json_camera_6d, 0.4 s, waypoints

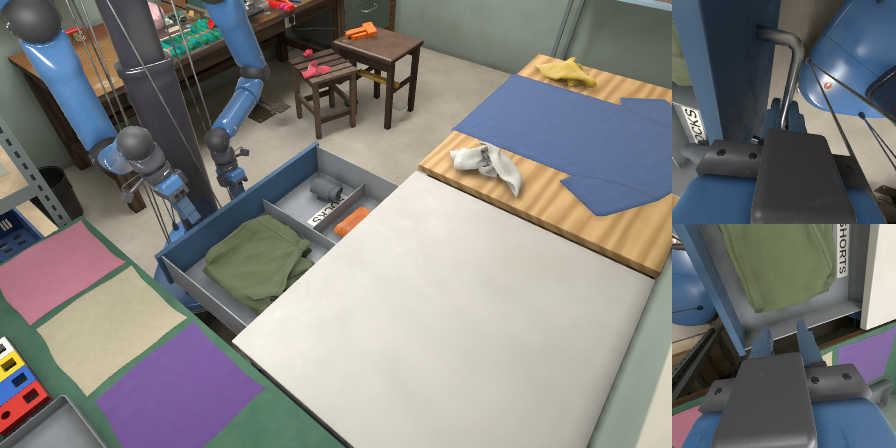R -375 -23 1118, 35 71 61, 70 23 -68, 36. L -319 -83 1472, 20 78 60, -74 -27 61, 12. Base. Camera 1047, -3 -69 -72
{"right": {"position": [-0.375, -0.023, 1.118], "rotation": [0.627, -0.659, 0.415, 0.696, 0.234, -0.679], "gripper": 0.036}, "left": {"position": [-0.319, -0.083, 1.472], "rotation": [-0.636, 0.567, -0.523, -0.745, -0.275, 0.608], "gripper": 0.012}, "base": [0.000, 0.000, 0.000]}

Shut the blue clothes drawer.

{"right": {"position": [-0.373, -0.021, 1.118], "rotation": [0.626, -0.657, 0.420, 0.702, 0.240, -0.671], "gripper": 0.036}, "left": {"position": [-0.313, -0.080, 1.468], "rotation": [-0.639, 0.567, -0.520, -0.739, -0.264, 0.620], "gripper": 0.000}, "base": [0.017, 0.007, 0.000]}
